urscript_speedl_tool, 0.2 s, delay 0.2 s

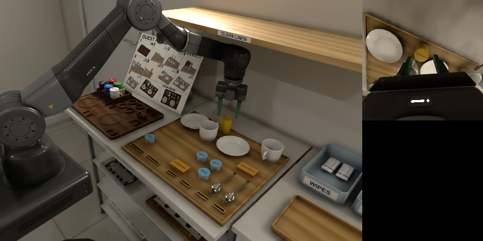R 201 502 886, 0 100 0, 96 0 -28, 56. Base. Camera 1459, 2 52 85, 100 -4 0

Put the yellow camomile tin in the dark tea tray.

speedl(in_tool([0.002, -0.009, 0.000, 0.00, 0.00, 0.00]), a=5)
rq_move(125)
set_base([0.000, 0.000, 0.00])
